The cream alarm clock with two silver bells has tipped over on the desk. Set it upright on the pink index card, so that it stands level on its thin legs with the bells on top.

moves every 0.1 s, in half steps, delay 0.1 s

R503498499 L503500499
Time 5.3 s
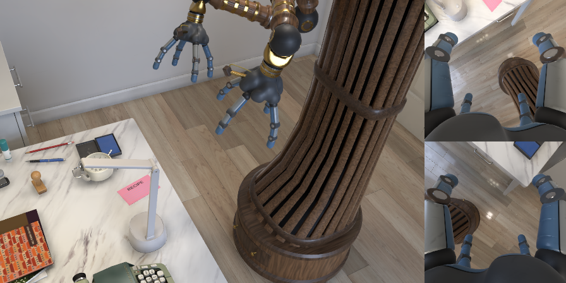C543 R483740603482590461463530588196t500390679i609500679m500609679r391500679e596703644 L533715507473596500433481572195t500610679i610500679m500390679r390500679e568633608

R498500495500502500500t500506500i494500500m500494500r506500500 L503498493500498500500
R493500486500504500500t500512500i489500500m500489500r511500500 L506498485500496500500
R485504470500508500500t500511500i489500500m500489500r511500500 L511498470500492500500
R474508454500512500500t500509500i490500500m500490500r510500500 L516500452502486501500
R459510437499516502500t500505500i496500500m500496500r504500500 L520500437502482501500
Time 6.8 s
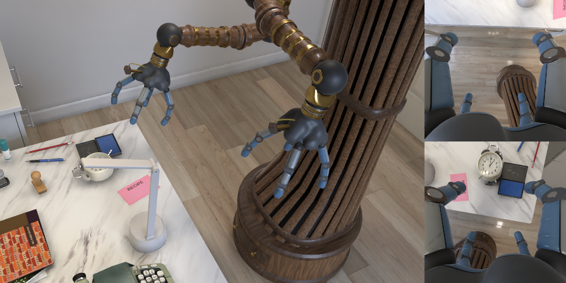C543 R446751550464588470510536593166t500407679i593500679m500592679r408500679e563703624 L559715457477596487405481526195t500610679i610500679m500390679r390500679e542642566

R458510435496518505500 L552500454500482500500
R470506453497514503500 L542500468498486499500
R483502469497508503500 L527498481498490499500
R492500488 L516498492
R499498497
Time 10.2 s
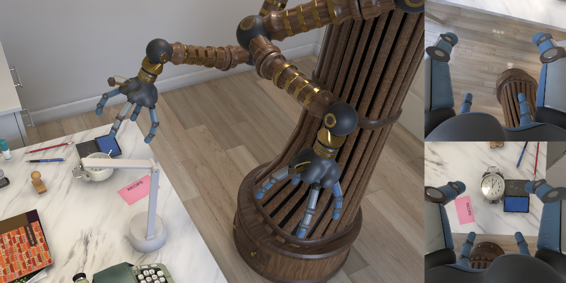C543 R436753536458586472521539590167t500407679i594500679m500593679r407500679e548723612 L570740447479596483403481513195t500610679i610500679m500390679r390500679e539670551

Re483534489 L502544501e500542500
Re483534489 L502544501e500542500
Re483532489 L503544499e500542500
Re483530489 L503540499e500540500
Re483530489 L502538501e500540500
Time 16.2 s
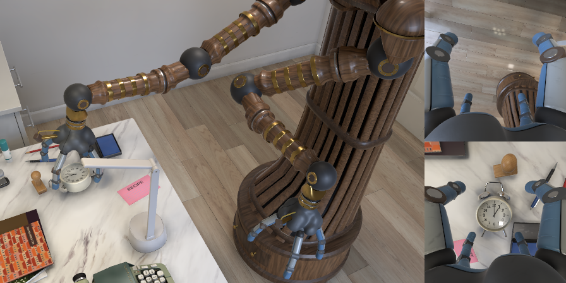C543 R395776505479597489527516595167t500407679i594500679m500593679r407500679e495712573 L570790446479596483403481513195t500610679i610500679m500390679r390500679e539720551

hold
hold
Rt500505500i498500500m500498500r502500500
R502502501t500507500i496500500m500495500r505500500
R501506498t500506500i496500500
R501506498497500501500t500502500i495500500m500495500r505500500
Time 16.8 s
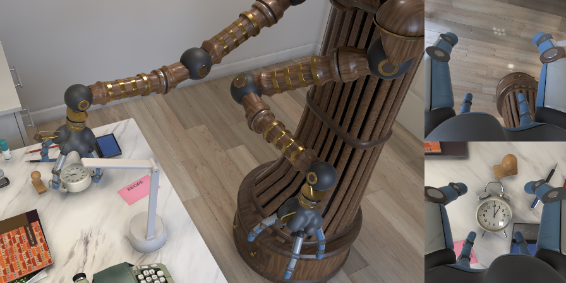C543 R395777505479597489527516595158t500413679i591500679m500590679r410500679e495711573 L570790446479596483403481513195t500610679i610500679m500390679r390500679e539720551

R501506498i495500500m500495500r505500500
R502508501499500502500i495500500m500495500r505500500
R502508501499500502500t500502500i495500500m500495500r505500500
R502508501t500503500i495500500m500495500r505500500
R502506501t500504500i495500500m500495500r505500500
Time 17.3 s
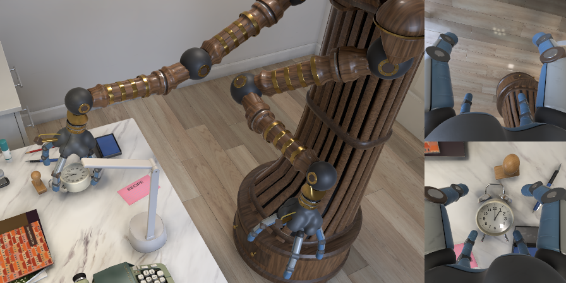C543 R394779504478597488526518595151t500414679i585500679m500584679r416500679e495712573 L570790446479596483403481513195t500610679i610500679m500390679r390500679e539720551

R504508502499500502500t500503500i495500500m500495500r505500500
R504508502t500503500i495500500m500495500r505500500
R504508502t500503500i495500500m500495500r505500500
R502506501t500504500i495500500m500495500r505500500
R504508502t500504500i495500500m500495500r505500500
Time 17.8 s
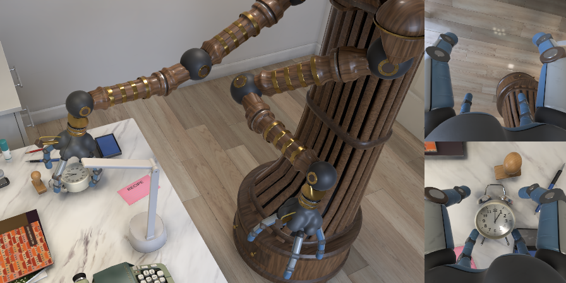C543 R394782504478597488526518595139t500419679i578500679m500577679r423500679e496713573 L570790446479596483403481513195t500610679i610500679m500390679r390500679e539720551

R504508502t500504500i495500500m500495500r505500500
R504508502t500504500i495500500m500495500r505500500
R504506502t500504500i495500500m500495500r505500500
R504506502t500505500i495500500m500495500r505500500
R505508504t500505500i495500500m500495500r505500500
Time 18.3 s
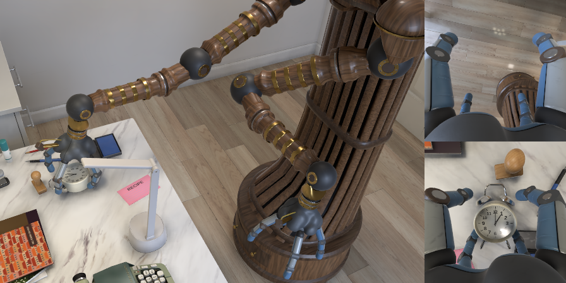C543 R394785503478597488526518595126t500425679i571500679m500570679r430500679e495712573 L570790446479596483403481513195t500610679i610500679m500390679r390500679e539720551

Rt500505500i495500500m500499500r505500500
Rt500505500i495500500m500501500r500501500
Rt500505500i495500500r499500500
Rt500505500i499500500
R504498502t500505500
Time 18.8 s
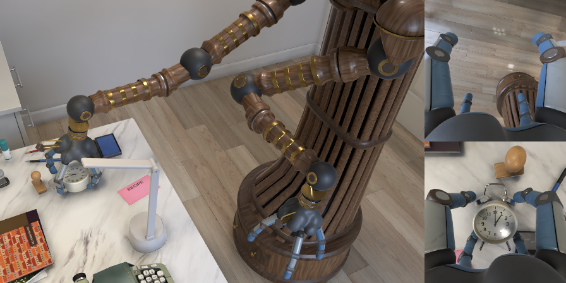C543 R394786504478597488526518595117t500433679i565500679m500569679r432500679e496712573 L570790446479596483403481513195t500610679i610500679m500390679r390500679e539720551

Rt500505500i501500500
Rt500505500
Rt500505499i491500499m500491499r508500499
Rt500510498i482500497m500481498r518500498
Rt500515496i475500494m500473495r525501495
Rt500515497i477500495r523501496
Rm499476496
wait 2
R505496504i478501495
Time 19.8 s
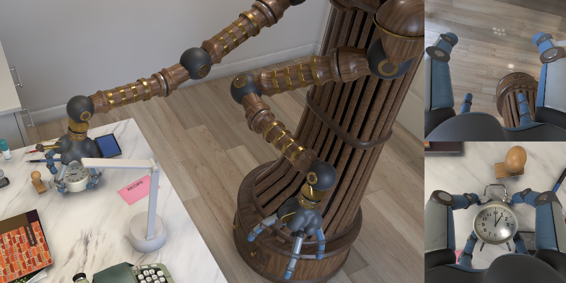C543 R394786504478597488526518595110t500438678i563500678m501567679r434499679e495712573 L570790446479596483403481513195t500610679i610500679m500390679r390500679e539720551

R505494504
hold
hold
R517492507
R531490513
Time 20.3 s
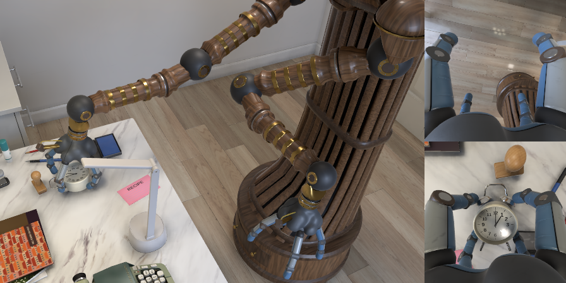C543 R395786504478597488526518595110t500438678i563500678m500567679r434499679e496713573 L570790446479596483403481513195t500610679i610500679m500390679r390500679e539720551

R548492520
R557490524e535574525
R565496527e536570528
R565500527r522503496
R552502520
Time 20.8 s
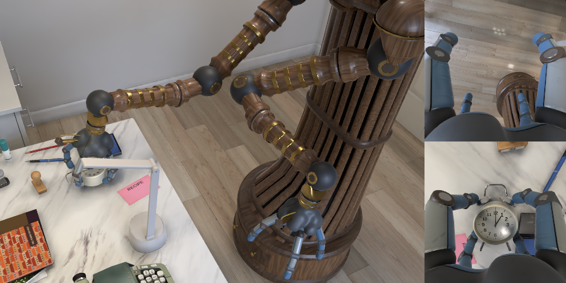C543 R409784510477596487526519595110t500438678i563500678m500567679r434499679e506734580 L570790446479596483403481513195t500610679i610500679m500390679r390500679e539720551

R538504514
R520502509
hold
hold
hold
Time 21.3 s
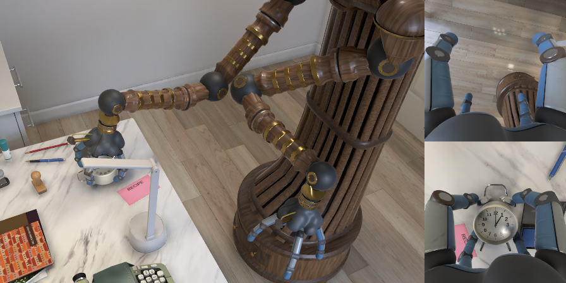C543 R415786512477597487526518595110t500438678i563500678m500568679r434499679e512743583 L570790446479596483403481513195t500610679i610500679m500390679r390500679e539720551

hold
hold
R500496500
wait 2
R502496501
hold
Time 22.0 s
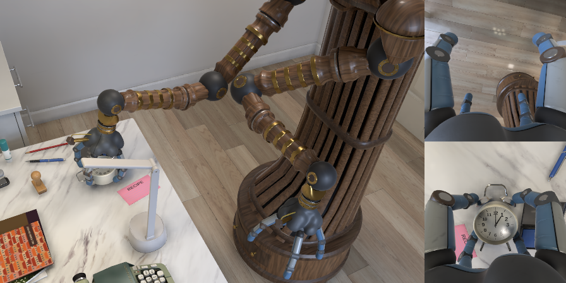C543 R415786512477597488526518595110t500438678i563500678m500568679r434499679e512742583 L570790446479596483403481513195t500610679i610500679m500390679r390500679e539720551

R502498501t500508498i488501498m500486498r513502498
Rt500501500i499500500m500499500r501500500
Rt500499500i501500500m500501500r499500500
Rt500498500i501500500m500501500r498500500
Rt500498500i502500500m500501500r498500500
Rt500498500i502500500m500502500r498500500
Rt500491500i509500500m500508500r493500500
Rt500488500i511500500m500511500r490500500
R502500501m500508500r493501500
Rm500502500
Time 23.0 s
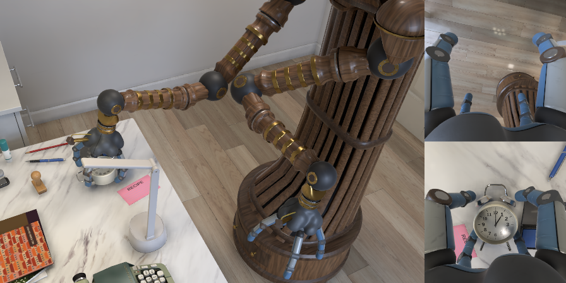C543 R415786512478597488526518595128t500429679i571500679m500576679r426499679e512742583 L570790446479596483403481513195t500610679i610500679m500390679r390500679e539720551

Rm500498500
hold
R502498501501500498500
R500496500502500494500
R498496499507500488500
R494496498510500482500
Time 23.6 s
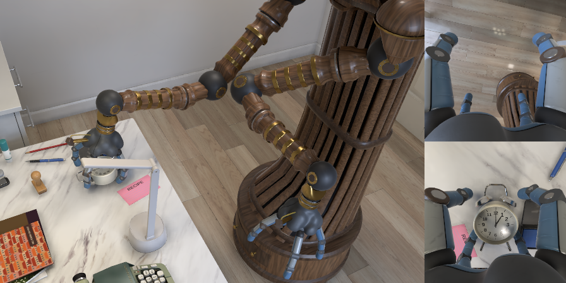C543 R415786512480597489527517595134t500424679i576500679m500577679r423500679e511740582 L570790446479596483403481513195t500610679i610500679m500390679r390500679e539720551

R494494498511500479500
R494494500512500477500
R496492500511500479500
R498494499509500484500
R502494501506500492500
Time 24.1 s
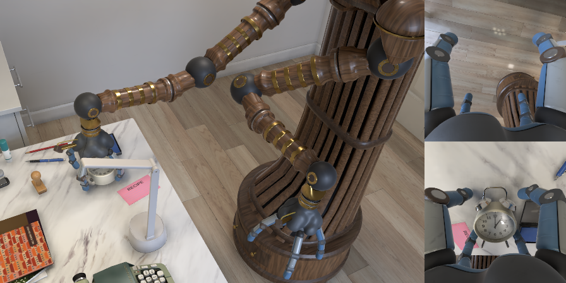C543 R414786512499600499528501596134t500424679i576500679m500577679r423500679e499719574 L570790446479596483403481513195t500610679i610500679m500390679r390500679e539720551

hold
hold
hold
hold
Rt500505500i495500500m500495500r505500500
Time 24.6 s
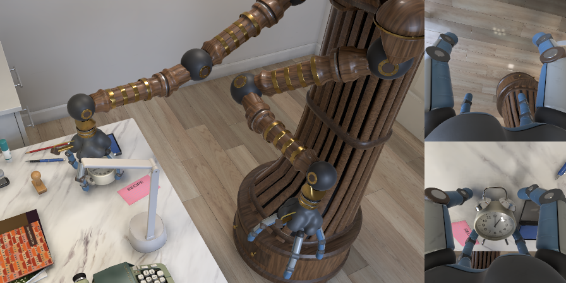C543 R414785512503600502528497596134t500424679i576500679m500577679r423500679e496712572 L570790446479596483403481513195t500610679i610500679m500390679r390500679e539720551

R506496502
Rt500505500i495500500r505500500
Rt500505500i495500500m500495500r505500500
R503498503t500505500i495500500m500495500r505500500
Rt500505500i495500500m500495500r505500500
Rt500505500i495500500m500495500r505500500
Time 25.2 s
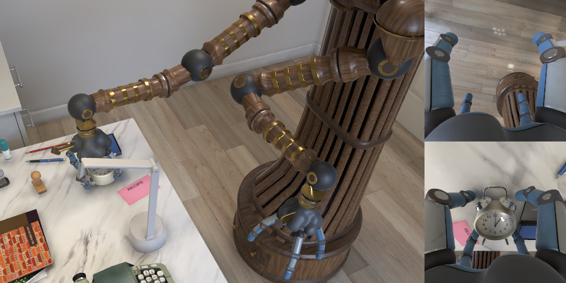C543 R414785512503600502528497596120t500431679i569500679m500571679r430500679e497713572 L570790446479596483403481513195t500610679i610500679m500390679r390500679e539720551

Rt500505500i495500500m500495500r499500500
Rt500505500i495500500m499500500r499500500
Rt500505500i495500500
Rt500499500i495500500
Rt500501500i499500500m500499500r501500500
Rt500513497i482499496m500480496r520500497
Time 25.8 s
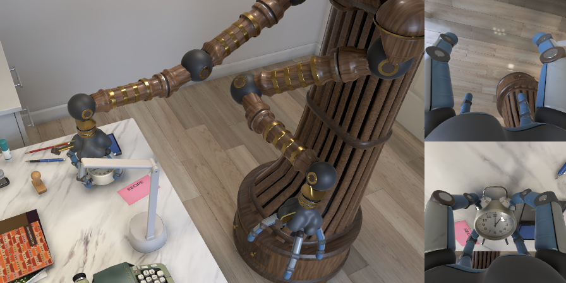C543 R414785512503600502528497596113t500437679i562500679m500569679r430500679e496713572 L570790446479596483403481513195t500610679i610500679m500390679r390500679e539720551

Rt500527493i464500489m500461490r538500491
Rt500536488i451500480m500449482r551500483
Ri452500481m499450483
Rt500534488
hold
Rr549501483
hold
R504494502
R506494502
hold
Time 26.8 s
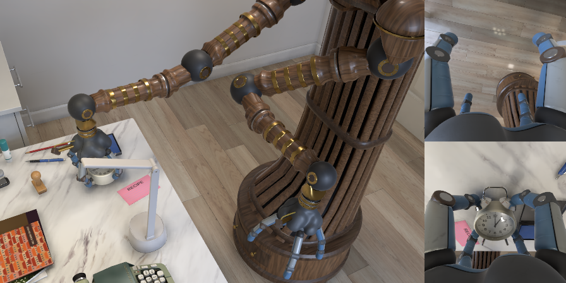C543 R414785512503600502528497596106t500441678i559501678m501566678r433500678e497714572 L570790446479596483403481513195t500610679i610500679m500390679r390500679e539720551

hold
hold
R503486503
R504474502498498499500
R508456501
R513444501497498501500
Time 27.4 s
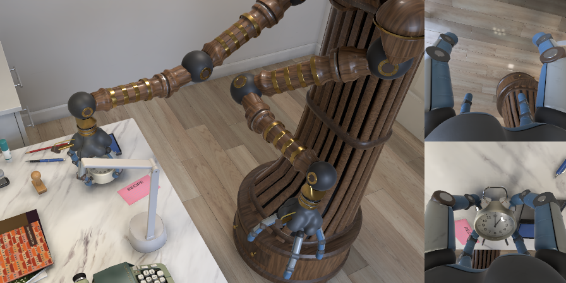C543 R414783512503600501528498596106t500441678i559501678m501566678r433500678e497715573 L570790446479596483403481513195t500610679i610500679m500390679r390500679e539720551

R518440499490494502500
R523444497482488506500
R528450496475482507500
R531456498468476508500
R533462499461470510500t500533489i453498481r549502483
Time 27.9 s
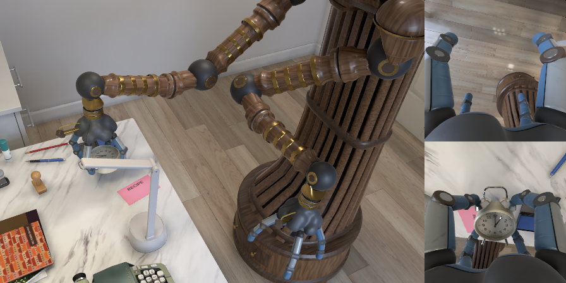C543 R419768511499599488519512598106t500441678i559501678m501566678r433500678e503727576 L570790446479596483403481513195t500610679i610500679m500390679r390500679e539720551

R534470497457468510500
R534476497454466511500e531562545
R534482497452464512500
R531486498452464512500
R530490495452464512500
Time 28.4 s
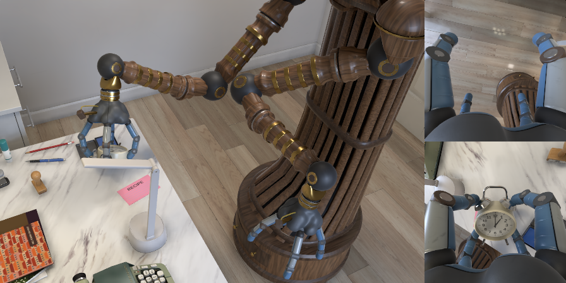C543 R428760508497586449486550585106t500441678i559501678m501567678r433500678e513746587 L570790447479596483403481513195t500610679i610500679m500390679r390500679e539720551

R530494495452466512500
R530496495449466513500
R528498495449464513500
R529502493452464512500
R529506493452466512500m497450483
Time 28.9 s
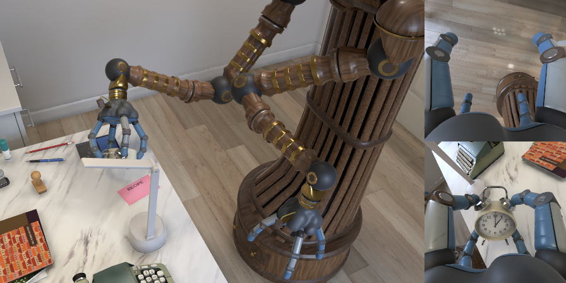C543 R437758505511555417454576545106t500441678i559501678m501567678r433500678e521756596 L570790447479596483403481513195t500610679i610500679m500390679r390500679e539720551

R529510493449466513500
R530512491451466514500
R530516491456468512500
R528520490461470510500
R525526493468476508500
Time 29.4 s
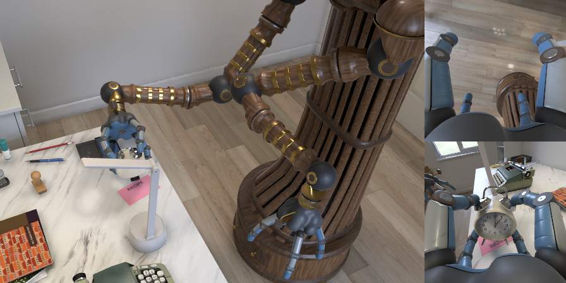C543 R445760502535518408437578491106t500441678i559501678m500567678r433500678e520756598 L570790447479596483403481513195t500610679i610500679m500390679r390500679e539720551

R522532494477484508500
R517530496488492504500
R510520498
R504510500
hold
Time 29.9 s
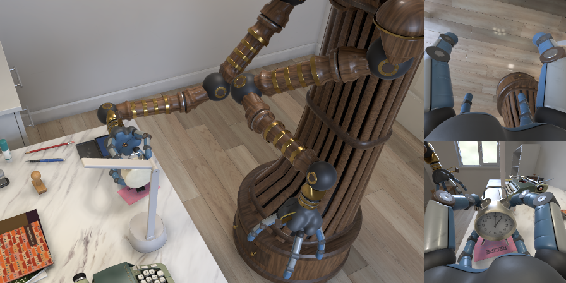C543 R450768501547502412437571468106t500441678i559501678m500567678r433500678e516753596 L570790447479596483403481513195t500610679i610500679m500390679r390500679e539720551

R502498501502500501500
hold
hold
hold
hold
R503498499
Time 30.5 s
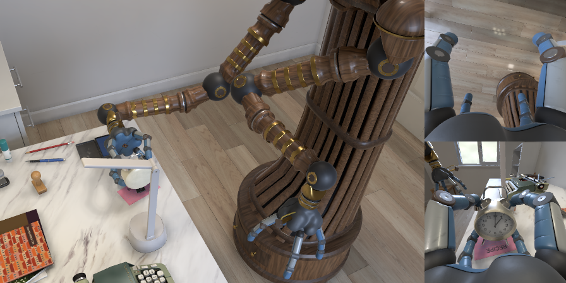C543 R450769501547504412436571469106t500441678i559501678m500567678r433500678e516753596 L570790447479596483403481513195t500610679i610500679m500390679r390500679e539720551

hold
Rr549503483
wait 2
R502500501
R502504501
R504506502
R504506502
R502508501
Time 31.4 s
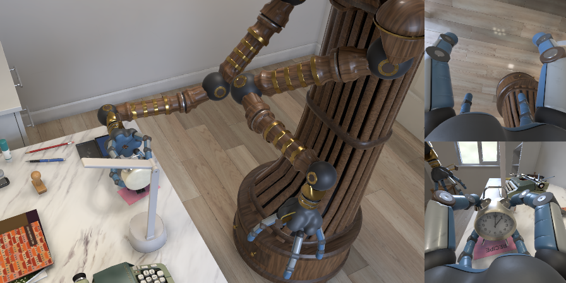C543 R450770501547503412436571469106t500441678i559501678m500567678r433500678e515752596 L570790447479596483403481513195t500610679i610500679m500390679r390500679e539720551

R502508501
R502508501500498500500
R503506499
R503506499
R502506501
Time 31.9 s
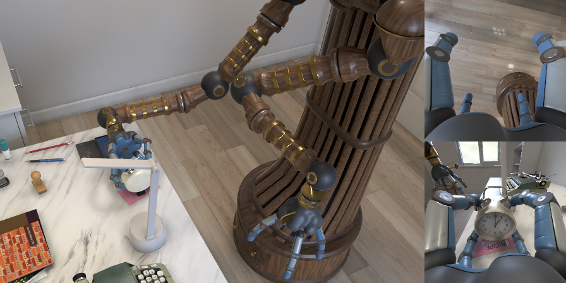C543 R450773501547503412437571469106t500441678i559501678m500567678r433500678e514751596 L570790447479596483403481513195t500610679i610500679m500390679r390500679e539720551

R504496502
hold
hold
hold
hold
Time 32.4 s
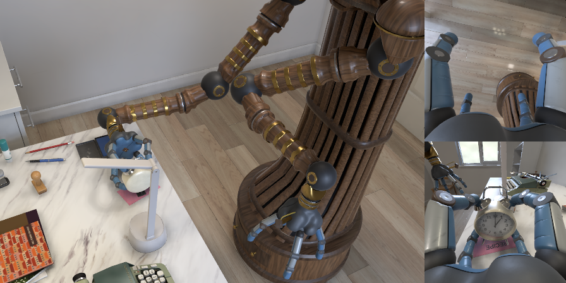C543 R450773501547503412437571469106t500441678i559501678m501567678r433500678e514751596 L570790447479596483403481513195t500610679i610500679m500390679r390500679e539720551

hold
R502496501t500527492i461499487m497459489r541503489
Rt500510498i484499497m499484498r516501498
Rt500499500i500500501m500500501r500500501
Rt500499500i501500500m500501500r499500500
R502496501t500498500i502500500m500501500r499500500
R502494501t500498499i502500499m500501499r499500499
Rt500494500i506499500m500503500r496500500
R502494501t500488501i513499500m500510500r490500500
R500494506t500483501i517499500m500515500r484500500
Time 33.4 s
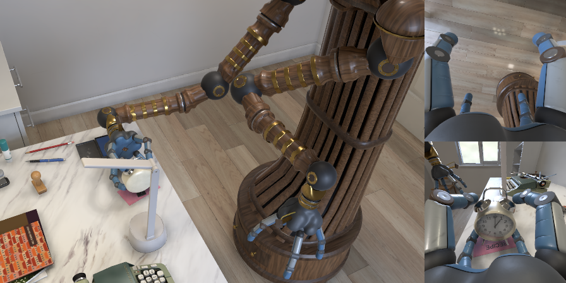C543 R450772501547503412437571469115t500437678i563501678m500571679r428500679e514751596 L570790447479596483403481513195t500610679i610500679m500390679r390500679e539720551

R496494516t500481501i519500500m500518500r482500500
R487494531t500485500i515500500
R480490543m500506500r496500500
R472484557m500499500r501500500
R465476568r503500500
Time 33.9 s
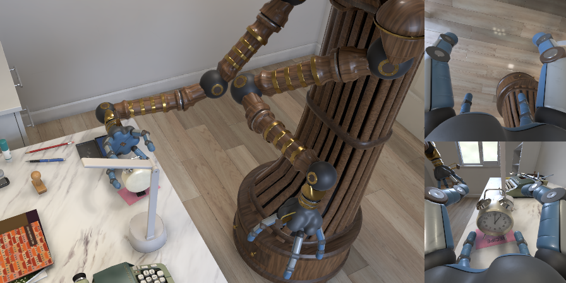C543 R446771509547503412437571469158t500413679i586500679m500590679r409500679e511751600 L570790447479596483403481513195t500610679i610500679m500390679r390500679e539720551

R464466571
R468460567500500500500
R476462553
R482464538
R490470524
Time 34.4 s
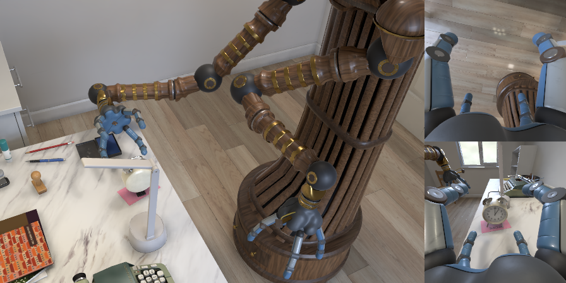C543 R437763525547503412437571469156t500412679i587500679m500588679r412500679e507749605 L570790447479596483403481513195t500610679i610500679m500390679r390500679e539720551

R495480513e485490511
R500490504
R501496503
hold
hold
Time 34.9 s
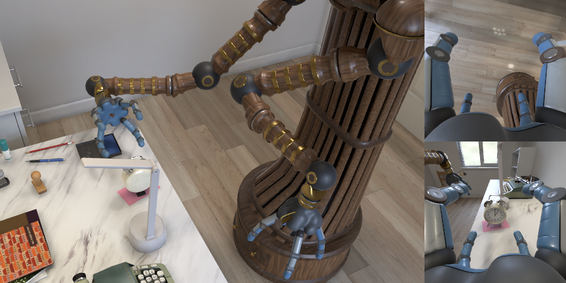C543 R435759529547503412437571469156t500412679i587500679m500588679r412500679e505748607 L570790447479596483403481513195t500610679i610500679m500390679r390500679e539720551

hold
hold
hold
R505498498
hold
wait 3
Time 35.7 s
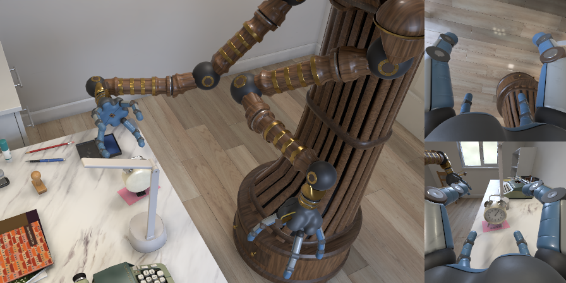C543 R435759528547503412437571469156t500412679i587500679m500588679r412500679e505748607 L570790447479596483403481513195t500610679i610500679m500390679r390500679e539720551

hold
hold
hold
hold
hold
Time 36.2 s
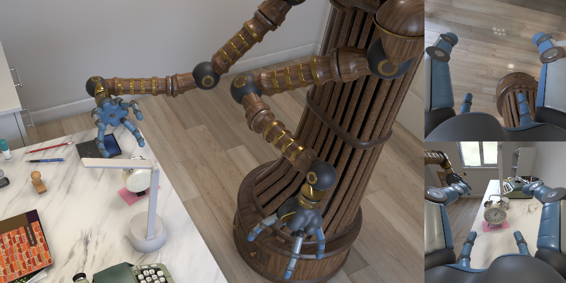C543 R435759528547503412437571469156t500412679i587500679m500588679r412500679e505748607 L570790447479596483403481513195t500610679i610500679m500390679r390500679e539720551

done
